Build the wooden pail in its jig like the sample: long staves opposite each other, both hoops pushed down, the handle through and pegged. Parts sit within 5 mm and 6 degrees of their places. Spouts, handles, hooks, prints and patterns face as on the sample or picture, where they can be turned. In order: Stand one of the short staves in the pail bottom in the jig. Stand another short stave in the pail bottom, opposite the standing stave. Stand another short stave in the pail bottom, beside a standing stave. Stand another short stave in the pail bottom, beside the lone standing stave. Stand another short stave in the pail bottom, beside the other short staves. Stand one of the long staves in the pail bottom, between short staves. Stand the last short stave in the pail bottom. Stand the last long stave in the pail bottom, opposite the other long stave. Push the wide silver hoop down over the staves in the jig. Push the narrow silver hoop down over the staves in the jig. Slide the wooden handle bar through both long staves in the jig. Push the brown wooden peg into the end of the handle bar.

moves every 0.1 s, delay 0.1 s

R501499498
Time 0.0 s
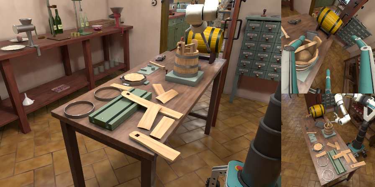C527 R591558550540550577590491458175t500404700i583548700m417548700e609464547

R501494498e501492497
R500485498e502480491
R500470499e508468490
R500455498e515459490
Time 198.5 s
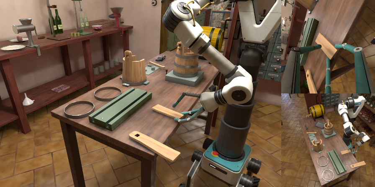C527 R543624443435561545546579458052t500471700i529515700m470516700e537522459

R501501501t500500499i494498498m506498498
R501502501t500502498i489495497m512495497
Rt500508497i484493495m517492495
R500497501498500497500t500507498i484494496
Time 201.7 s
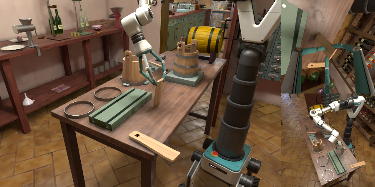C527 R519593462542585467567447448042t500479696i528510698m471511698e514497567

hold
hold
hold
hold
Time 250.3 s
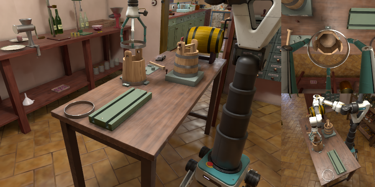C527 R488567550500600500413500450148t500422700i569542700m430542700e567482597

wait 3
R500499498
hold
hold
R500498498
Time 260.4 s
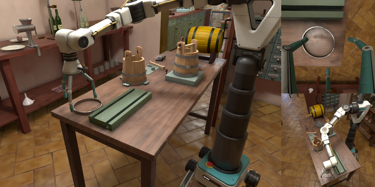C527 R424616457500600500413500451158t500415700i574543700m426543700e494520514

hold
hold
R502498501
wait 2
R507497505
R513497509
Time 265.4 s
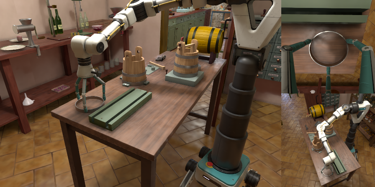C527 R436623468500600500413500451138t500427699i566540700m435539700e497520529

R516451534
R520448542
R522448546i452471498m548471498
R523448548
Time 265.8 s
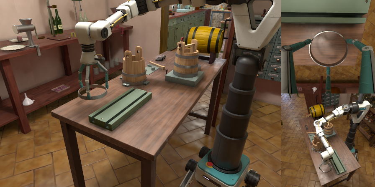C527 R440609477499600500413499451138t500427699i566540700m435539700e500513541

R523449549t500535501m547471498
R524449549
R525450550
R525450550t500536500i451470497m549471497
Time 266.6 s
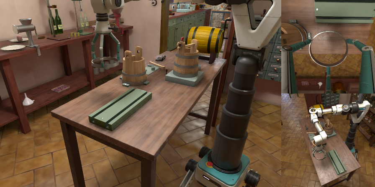C527 R454578510499600500413499451138t500427699i566540700m435539700e521493574

R534465551
R539475551
R544482551t500536500i451470497m548471497e554482534
R548489551e558482532
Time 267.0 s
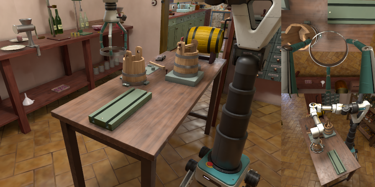C527 R463569524499600500413499451138t500427699i566540700m435539700e532489582

R551493551e560485529
R552495551
R551496549t500535501i452471498
R545497543m547472498
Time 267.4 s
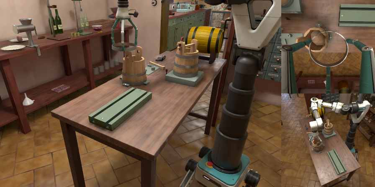C527 R478568539499600500413499451138t500427699i566540700m435539700e550483592

R536497533
R523498520m548471498
R512498510t500536500i451470497m549471497
hold
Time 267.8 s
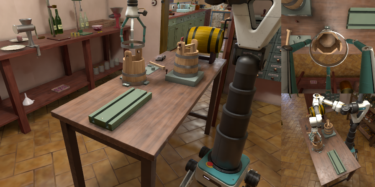C527 R489567550500600500413500451138t500427699i566540700m435539700e567479597

hold
hold
Rt500535501i452471498m547471498
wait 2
R500499498
Rt500536500i450471497m549471497e496505500
R500499498
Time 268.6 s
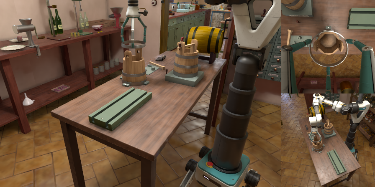C527 R489567550500600500413500451138t500427699i566540700m435539700e567479597

R500499498
Ri451471498m548471498
hold
Rt500535501i452471498m547472498
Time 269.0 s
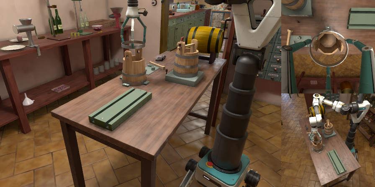C527 R488567550500600500413500451138t500427699i566540700m435539700e567479597

hold
R501501499
R501506499t500536500m548471497
R501513500i451470497m549471497
R501519500
R501525500
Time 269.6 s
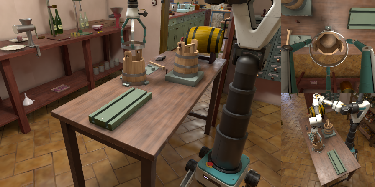C527 R488569550500600500413500451138t500427699i566540700m435539700e567480597

R501531499t500535501i452471498m547472498
R501536498e488507498
R501539498e487508498
R500536499501500500500i451471498m548471498e486509498
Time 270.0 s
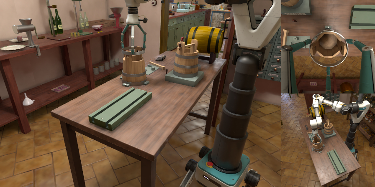C527 R488580550500600500413500451138t500427699i566540700m435539700e564481596

R499529499t500536500m549471497
R499520500
R499515500
R501512499
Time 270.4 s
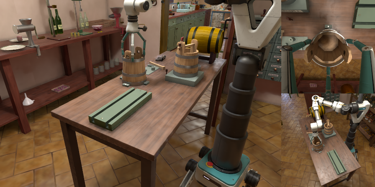C527 R488588550500600501413501451138t500427699i566540700m435539700e561482596

R502512499m548472498
R503512499
R503514499499500500500t500535501i452472498m547472498
R503515499m546472498
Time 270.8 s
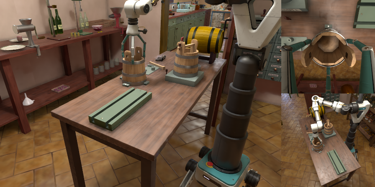C527 R488592550500600501413500451138t500427699i566540700m435539700e560482595

R502514498t500535501i454473499m546473498
R501514498
hold
hold
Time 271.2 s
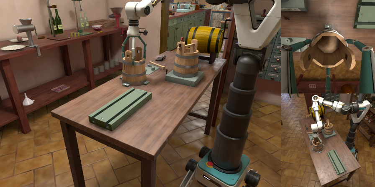C527 R489594550499600499413499451138t500426699i565540700m434538700e560482595

R501509498
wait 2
R501509498
R501510498
R501512498
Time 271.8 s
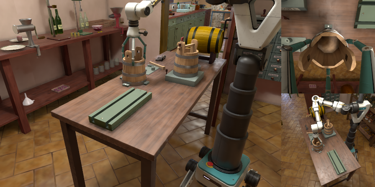C527 R489594550499600500413499451138t500426699i565540700m434538700e559482595

R502514498
R502514498
R502514498
hold
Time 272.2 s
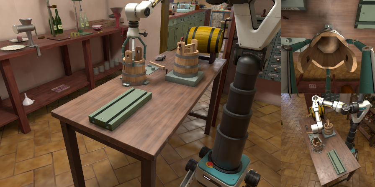C527 R489595550499600500413499451138t500426699i565540700m434538700e559483595

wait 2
R502512498
R502513498
R502514498
R502514498t500534501i456472499m546473499
hold
Rm545473499
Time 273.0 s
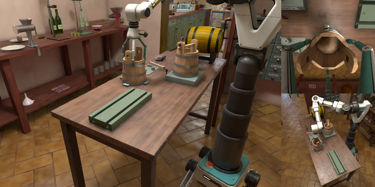C527 R489596550499600500413499451138t500426699i565540700m434538700e559483595

hold
hold
R503514498
R503515498
hold
R503515498
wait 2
R503512498
R502510498500500499500
R502505498e499504500
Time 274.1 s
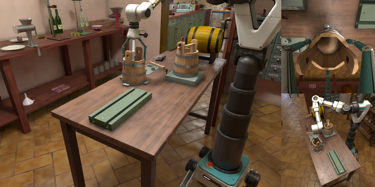C527 R489596550499600500413499451139t500426699i565540700m433538699e559483595

R501501499
R501499499
R501498499t500525501i467479501m534480501
Rt500508501i489493502m511493502
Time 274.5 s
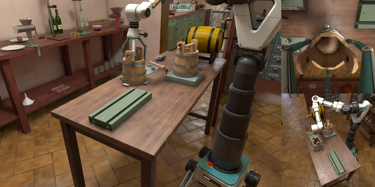C527 R489596550499600500413499451138t500426699i565540700m434538700e559483595

Rt500499500i500501500m499500500
Rt500499500i501501500m499501500
Rt500499500i501501500m498501500
Rt500498500i501501500
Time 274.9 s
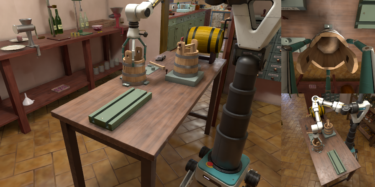C527 R489596550499600500413499451143t500424699i567541700m432540699e560483595

Rt500493500i504502500m496502500
Rt500492500i506502500m496502500
Rt500495500i504500500m498501500
Ri501499500
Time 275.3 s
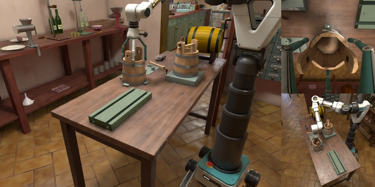C527 R489596550500600500413500451156t500416699i573543700m427542700e560483595

R501498499
R501492499
R501485499
R500473499
R501463499e511497503
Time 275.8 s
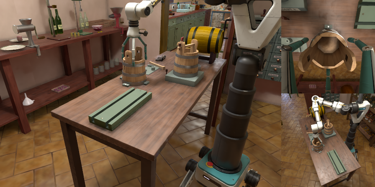C527 R489594550500600500413500451156t500416699i573542700m428542700e560482595

R500455499e512498503
R501452498
R501451499
R501452499t500504500i498499500m502498500
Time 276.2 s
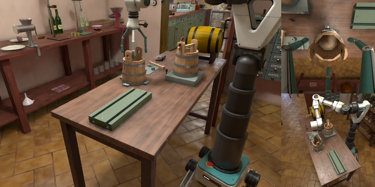C527 R489581550499600500413499451156t500416699i573542700m428542700e564481596

R501457499t500509500i493496500m507496500
R501464499t500513500i490494500m510494500
R501476499t500513500i490494500m510494500
Rt500513500i490494500m510494500
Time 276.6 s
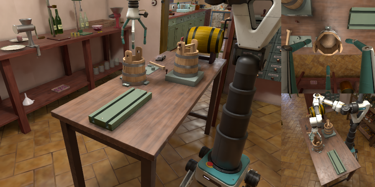C527 R489568550499600500413499451133t500428699i564537700m436537699e568479597

Rt500513500i490494500m511494500
Rt500513500i490494500m511494500
Rt500513500i490494500m511494500
Rt500512500i490494500m511494500
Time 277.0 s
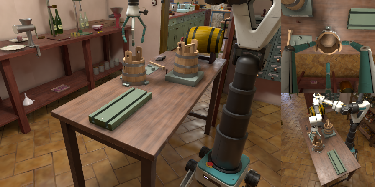C527 R489566550500600500413500451097t500448699i549529700m452528699e568478597

Rt500512500i490494500m510494500
Rt500512500i490494500m510494500
Rt500505500i490494500m510494500
Rt500505500i491494500m504497500
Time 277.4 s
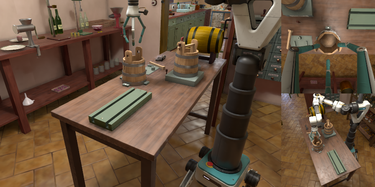C527 R489566550500600500413500451067t500462699i536521700m465520699e568478597

Ri496497500m504497500
Rt500502500i498499500m503498500
Rt500509498i488493497m514492497 B500500499
Rt500502500i496498500m503499500 B500501491
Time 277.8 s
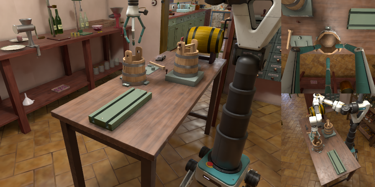C527 R489566550500600500413500451057t500466699i531518700m470517699e568478597

Rt500498501i502501501m497502501 B500504478
B499506462
B499509449
B499510437
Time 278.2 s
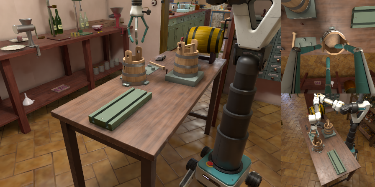C527 R496566559500600500409500457055t500466700i529517700m470517700e576478599

B500512429
B499512424
B499512422
B499512424
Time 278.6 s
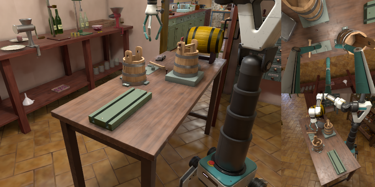C527 R524566583500600500402500479056t500466700i530517700m470517700e613478604

B500511429
B499510437
B499508448
B499506462
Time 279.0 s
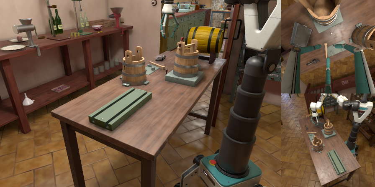C527 R549566598499600500400499497056t500466700i530517700m470517700e640478602

B500503478
hold
hold
hold
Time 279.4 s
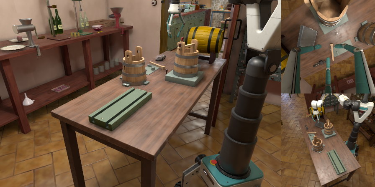C527 R554566600499600500400499501056t500466700i530517700m470517700e646478601

hold
hold
R498505498500503499500
R496512498500507499500
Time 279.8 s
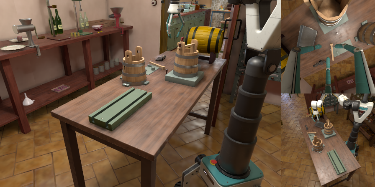C527 R554566600500600500400500501056t500466700i530517700m470517700e645478601

R492524498499514498500
R489534498498519497500
R487541498498523496500
R485544498498524496500e466511510
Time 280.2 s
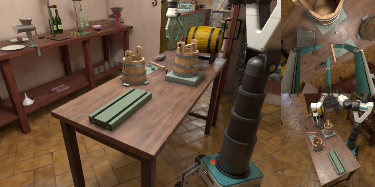C527 R552574600502600498401502515056t500466700i530517700m470517700e641479602

R485545499498525496500e464515510
R486545499498525496500
R486545498498525496500
R486545498498525496500
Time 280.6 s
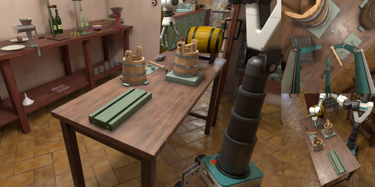C527 R547588600506600495409508540056t500466700i530517700m470517700e631482605

R486545498498525496500
R486545499498525496500
R486545499498525496500
R487543499499524496500e462517501
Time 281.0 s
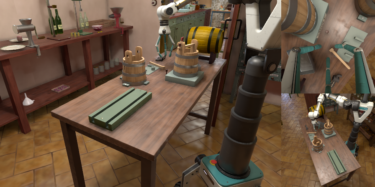C527 R542604599509599490425514565056t500466700i530517700m470517700e617487607

R489537499499521496500e468516500
R492529499499517497500e475516500
R495517499e485511500
R498508498e491506500
